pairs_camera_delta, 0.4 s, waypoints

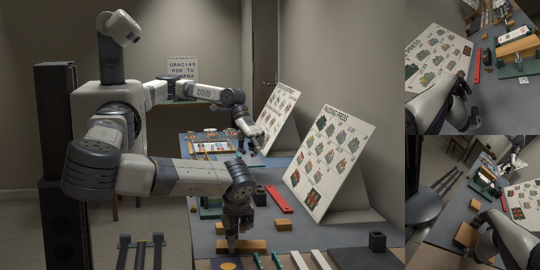R 71 265 1210, 3 98 21, 7 -21 97, 47, tips 15 15 124, 24 76 125, 6 76 125, -10 40 66, -21 39 60. L 161 76 1734, 2 98 20, -56 -15 81, 17, tips 17 -24 106, 17 -70 108, 6 -43 75, -10 -41 66, -21 -39 60. Base. Camera 1328, -3 -98 -21

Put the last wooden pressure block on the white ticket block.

R: position x=+0 y=-4 z=-1 rotation rx=+0.0 ry=-0.5 rz=+0.3 grip=-17 thumb thumb_x=+2 thumb_y=+18 thumb_z=-3 index index_x=-1 index_y=-10 index_z=-1 middle middle_x=+0 middle_y=-10 middle_z=-2 ring ring_x=+0 ring_y=+0 ring_z=-4 little little_x=+1 little_y=+0 little_z=-4 | L: position x=+0 y=+0 z=+0 grip=-1 thumb thumb_x=+0 thumb_y=+1 thumb_z=+0 index index_x=-1 index_y=-1 index_z=+0 middle middle_x=+0 middle_y=+0 middle_z=+0 ring ring_x=+0 ring_y=+0 ring_z=-1 little little_x=+0 little_y=+0 little_z=+0 | base forward=+0 left=+0 turn_left=+0.0
